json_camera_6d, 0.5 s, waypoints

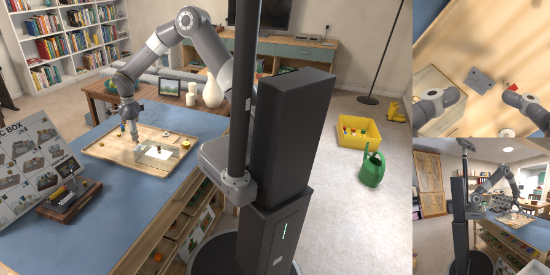R -348 -14 1282, 0 84 54, -34 -50 79, 58, tips 0 -41 165, 30 123 159, 0 39 167, -30 125 157. Base. Camera 1566, 0 -84 -54
{"arm": {"position": [-0.348, -0.014, 1.282], "rotation": [-0.940, 0.182, -0.288, -0.341, -0.505, 0.793], "gripper": 0.058, "thumb": [0.000, -0.041, 0.165], "index": [0.030, 0.123, 0.159], "middle": [0.000, 0.039, 0.167], "ring": [-0.030, 0.125, 0.157]}, "base": [0.000, 0.000, 0.000]}

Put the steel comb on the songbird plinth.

{"arm": {"position": [-0.337, 0.006, 1.302], "rotation": [-0.969, -0.135, 0.209, 0.249, -0.519, 0.818], "gripper": 0.057, "thumb": [0.000, -0.041, 0.164], "index": [0.030, 0.125, 0.156], "middle": [0.000, 0.040, 0.167], "ring": [-0.030, 0.125, 0.157]}, "base": [0.000, 0.000, 0.000]}
